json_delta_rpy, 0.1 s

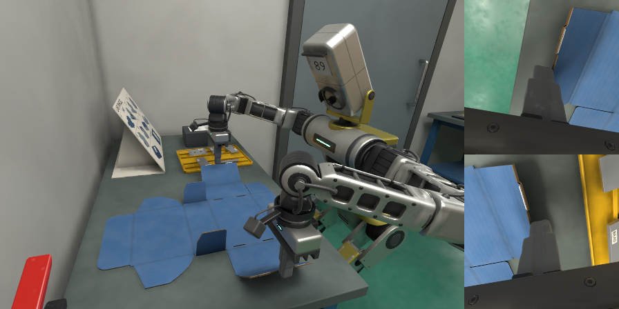R 439 -159 870, 0 -1 -100, 0 -100 1, 0. L 439 366 870, 0 1 -100, 0 -100 -1, 0. Base. Camera 661 690 1269, -29 -87 -39, -95 30 3

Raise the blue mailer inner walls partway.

{"right": {"position": {"x": -0.1, "y": -4.8, "z": -19.0}}, "left": {"position": {"x": 1.0, "y": 4.8, "z": -17.9}}}
